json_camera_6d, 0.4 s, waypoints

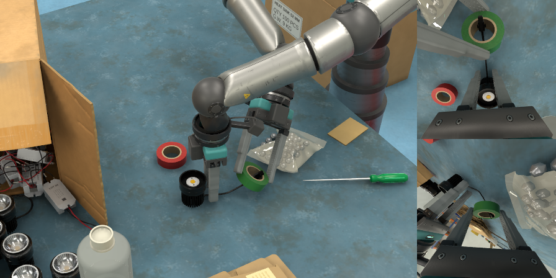R 89 64 1345, -27 96 -12, 85 30 43, 60. L 5 96 1347, 0 74 68, 22 66 -72, 27. Camera 1000, 2 -74 -67
{"right": {"position": [0.089, 0.064, 1.345], "rotation": [-0.448, -0.012, 0.894, 0.852, 0.296, 0.431], "gripper": 0.060}, "left": {"position": [0.005, 0.096, 1.347], "rotation": [0.975, -0.147, 0.166, 0.221, 0.661, -0.717], "gripper": 0.027}}

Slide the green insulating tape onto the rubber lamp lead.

{"right": {"position": [0.089, 0.064, 1.345], "rotation": [-0.448, -0.012, 0.894, 0.852, 0.296, 0.431], "gripper": 0.051}, "left": {"position": [0.003, 0.103, 1.351], "rotation": [0.975, -0.139, 0.173, 0.222, 0.656, -0.721], "gripper": 0.027}}
